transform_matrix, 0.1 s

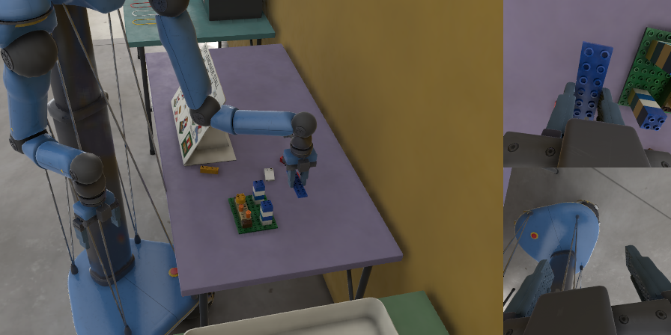R 230 -231 928, 0 0 -100, 0 -100 0, 94. L 482 340 868, 1 0 -100, -61 -79 -1, 31. Base. Camera 1092 -748 1969, -45 62 -65, 79 62 4
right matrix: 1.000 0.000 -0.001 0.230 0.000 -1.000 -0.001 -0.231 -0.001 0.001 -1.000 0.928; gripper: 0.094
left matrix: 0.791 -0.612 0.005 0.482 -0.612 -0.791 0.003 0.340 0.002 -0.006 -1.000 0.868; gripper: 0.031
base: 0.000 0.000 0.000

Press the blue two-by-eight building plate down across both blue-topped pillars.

right matrix: 1.000 0.000 0.000 0.230 0.000 -1.000 0.000 -0.231 0.000 0.000 -1.000 0.928
left matrix: 0.790 -0.613 0.002 0.456 -0.613 -0.790 -0.003 0.295 0.003 0.002 -1.000 0.871; gripper: 0.000
